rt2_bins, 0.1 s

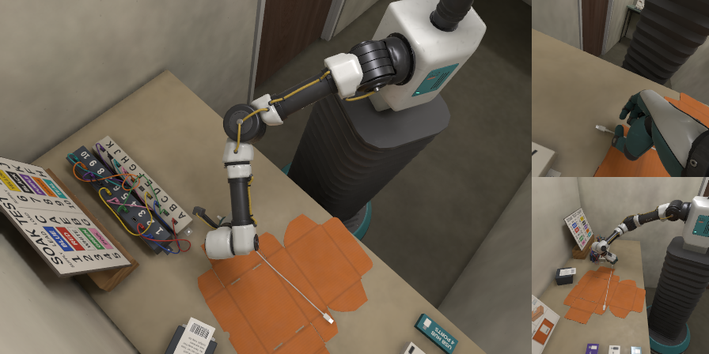R 125 -575 882, -28 -15 -95, -42 91 -2, 3, tips 17 33 106, 18 60 108, 6 43 74, -10 40 66, -21 39 59. Base. Camera 459 -705 2041, -34 23 -91, 36 93 11

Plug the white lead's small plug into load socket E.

0 127 128 119 128 128 129 246 128 128 128 128 128 128 128 128 128 128 128 128 128 128 128 128 128 128
